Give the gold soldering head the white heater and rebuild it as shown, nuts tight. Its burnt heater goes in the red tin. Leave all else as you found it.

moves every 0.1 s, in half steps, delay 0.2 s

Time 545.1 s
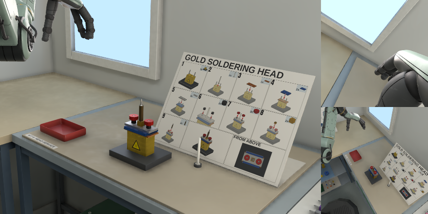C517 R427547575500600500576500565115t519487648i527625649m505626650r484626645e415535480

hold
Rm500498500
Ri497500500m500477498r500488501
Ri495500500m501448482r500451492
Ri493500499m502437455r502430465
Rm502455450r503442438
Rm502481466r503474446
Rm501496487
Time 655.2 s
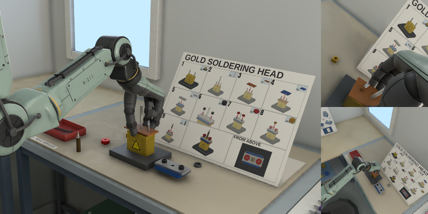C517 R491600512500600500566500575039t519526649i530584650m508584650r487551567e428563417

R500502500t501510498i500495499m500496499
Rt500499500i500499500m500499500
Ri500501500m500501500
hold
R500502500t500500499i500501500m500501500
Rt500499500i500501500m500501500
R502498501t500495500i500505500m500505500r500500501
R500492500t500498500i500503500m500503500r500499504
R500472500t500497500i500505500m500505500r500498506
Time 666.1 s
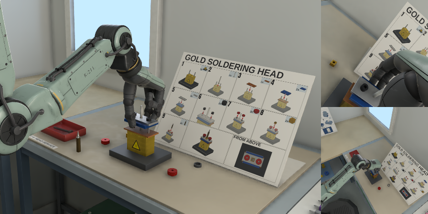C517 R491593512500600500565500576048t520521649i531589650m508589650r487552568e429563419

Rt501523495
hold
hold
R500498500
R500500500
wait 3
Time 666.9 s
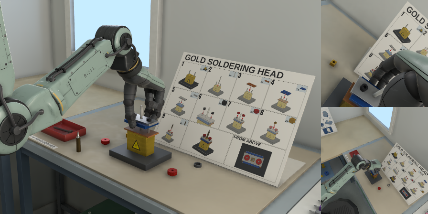C517 R491593512501600500565500576048t520521649i531589650m508589650r487552568e429563419

R500504500
R500510500
R500514500
R500514500
R500514500
R500514500
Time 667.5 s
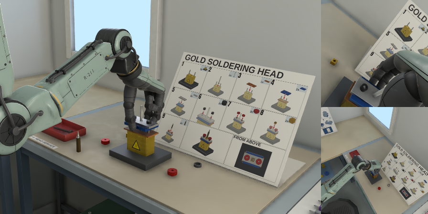C517 R491595512500600500565500576048t520521649i531589650m508589650r487552568e429563418

hold
hold
hold
R500502500t500512498i499494499m500495498
Rt500499500i500499500m500499500
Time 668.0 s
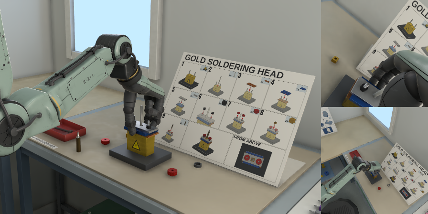C517 R491598512500600500565500576048t520522649i531589650m508589650r487552568e428563418

Ri500501500m500501500
Ri500501500
Rt501500500i500501500m500501500
Rt500499500i500501500m500501500
R500498500t500496500i500505500m500506500r500500501
R500492500t500498500i500502500m500503500r500498503
R500474500t500496500i500505500m500505500r500498505
R500454500t500495500i500506500m500506500r500498507
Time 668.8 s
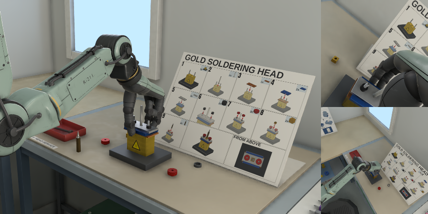C517 R491598512501600500565500576058t520517649i531593650m509594650r487552568e428563418

R500430500t500492500i500510500m500509500r500499506
R502416501t500490500i500510500m500510500r500499506
R502426501t500489500i500511500m500510500
R500448500t500489500i500511500m499510500
R500472500t500489500i500511500m499511500r500500501
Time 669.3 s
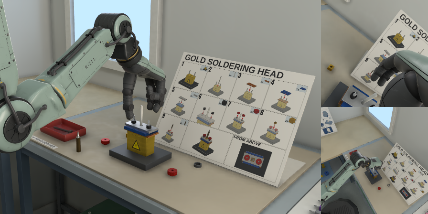C517 R491581512501600500565499576080t520507649i531605650m509606650r487549578e432562423

Rt500489500i500510500m500511500
R500498500t500490499i500510499m500511500
Rt500493499m500508500
Rt500497499
hold
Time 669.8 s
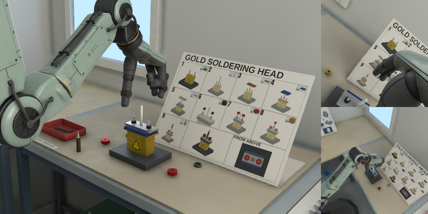C517 R491576512501600500565500576115t519489648i531624650m508623650r487549579e433562425

Ri499500500m500499500
Ri496500500m499480498
Ri493500500m498447483
Ri491500499m499435456
Ri493500499m501455448
Ri496501499m501481465
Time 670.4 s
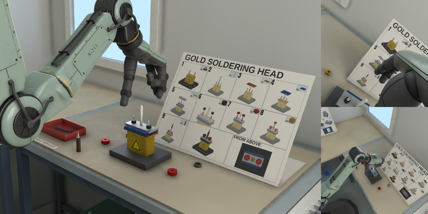C517 R491576512501600500565500576098t519487647i525625649m506584640r487549579e433562425

Rm501496487
Rm501498492
hold
Rm500500496
hold
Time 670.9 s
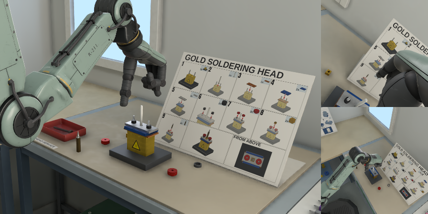C517 R491576512501600500565500576081t519487647i520621650m508552592r487549579e433562425

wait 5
R497496501t500508501i499497500
R493492506t500511501i499493500
R480502516499500497500t500513501i500492500
R465516527497498497500t500511500i500493499
R449530539496498494500t500511500i500493499
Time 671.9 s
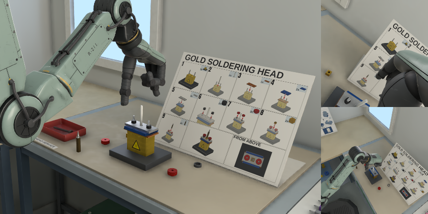C517 R490575513501600500566500576068t519496649i519614651m508553590r487549579e433562426

R437540547494500493500t500511500i500491500
R434548548494500493500t500511500i500490500
R436552549496498494500t500511500i500490500
R438558545496498494500t500510500i500490500
R444562540496498494500t500509500i500490500
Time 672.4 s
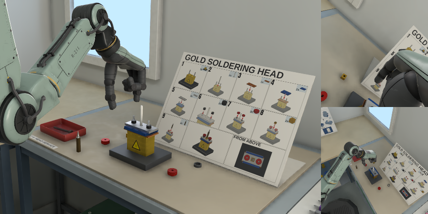C517 R475585525507600494565500576044t519514649i519600650m508553590r487549579e429562428

R456562532498500495500t500509500i500489500
R471558523t500498500i500499500
R487544510t501504499i501493499m500500499r500500499
R497530501502498501500t500499500i500498500m500500501r500500501
R501516498t500504500i500496500m500500501r500500501
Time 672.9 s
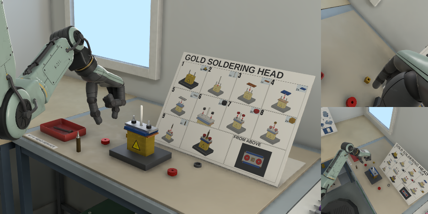C517 R463602534511599491565500576028t519523649i520589650m508552590r487549579e427561430

Rt500503500i500498500
Rt500501500i500499500m500500499
Rt500509498i501491498m500500498r500500498
Rt499500500i500499500m500500499r500499500
Rt500501500i499500500m500500501
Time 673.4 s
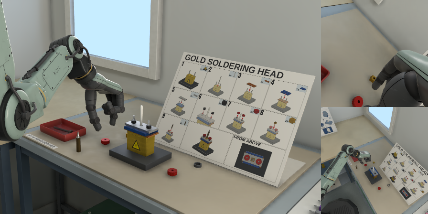C517 R463605534511599492564499577022t520527648i520584650m508552589r487549580e426562429

R500502500t500506499i500494499m500500499r500500498
R498514499t500499500i500501500m500500501r500501500
R498528499t501505499i501494499m500500499r500501499
R500542500t500496501i499505501m500500501r500500501
R500548500t500498501i499502501
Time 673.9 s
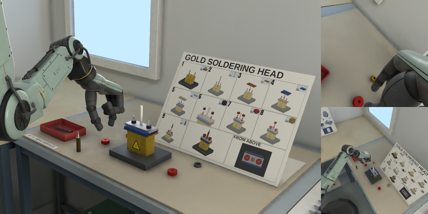C517 R463607534511599492564499577015t520532648i521580649m508552589r487549579e426562428

R500542500t500501501i500500501
R500528500t500504500i501496500
R500514500t500505500i501495500
Rt499504500i500495500
Rt500503500i500496500
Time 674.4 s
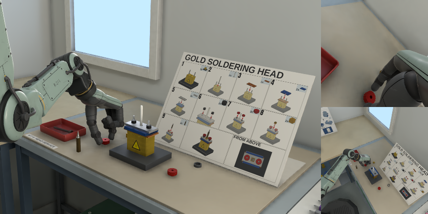C517 R463617534511599492564499577012t520534648i521579650m508552589r487548579e426562428

Rt500501500i500498500
Rt501507498i501493498m500500498r500500498
Rt501512497i502487496m500500496r500500496
R500496500t501514496i502485495
R501476498t501515496i502485495m500500496r500500497
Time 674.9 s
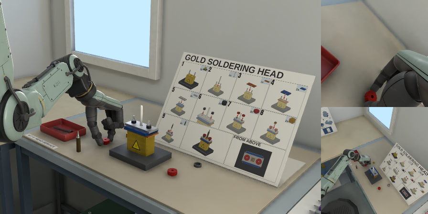C517 R463617534511599492564499577009t520536648i521576650m508552587r487549577e426562428

R504454495m500500496r500500497
R519432486i502486496m500500496r500500497
R533416477m500500496r500501497
R547416466m500500496r500501497
R556422459
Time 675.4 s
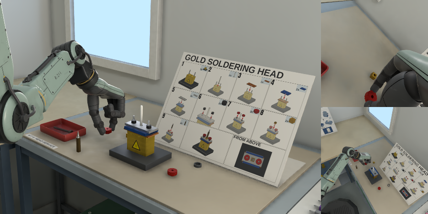C517 R467603531511599493564499577008t519536648i521575650m508552581r487549572e427562427

R563432453m500501497r500501497
R563442453
R554460460
R541476469m500501499r500502499
R522498483
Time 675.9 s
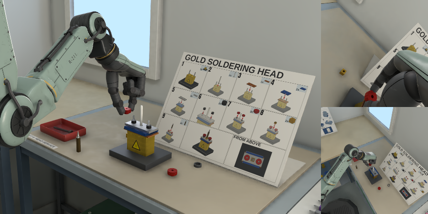C517 R483585519511599493564499577009t519536648i521575650m508553577r487550568e429562424

R509510495
R502510501
hold
hold
hold
